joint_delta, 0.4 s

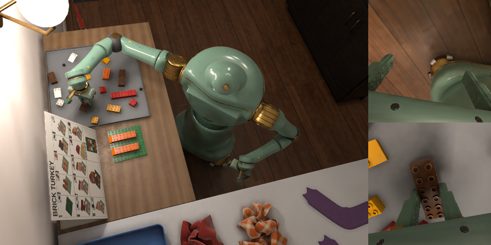R joints 130 88 -96 95 -133 127 -50, 479 -545 843, 0 1 -100, 21 -98 -1, 30. L joints -13 38 -12 129 53 -101 62, 286 292 495, 1 0 -100, -1 -100 0, 110. Torso joints 106. Base. Camera 907 90 2122, -41 -12 -90, -48 87 11

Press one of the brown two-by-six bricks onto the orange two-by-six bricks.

R520449529568499567487490 L501499498496499502498500 T502 B500500500
